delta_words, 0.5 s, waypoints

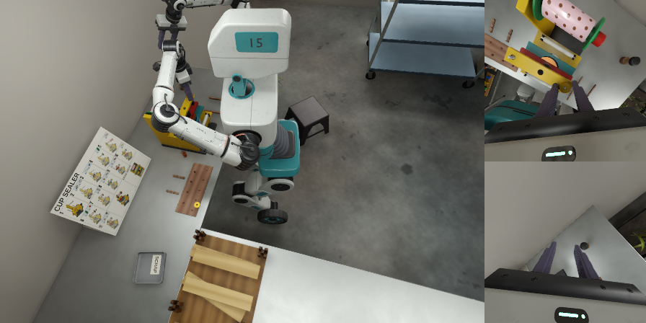R -464 898 1124, -50 86 4, 78 44 45, 46. L -336 955 851, -2 100 0, -40 0 92, 37. Base. Camera 1209, -8 89 46, 100 9 0

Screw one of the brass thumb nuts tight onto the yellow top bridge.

R right 0 L right 0 ccw 36 B500500500
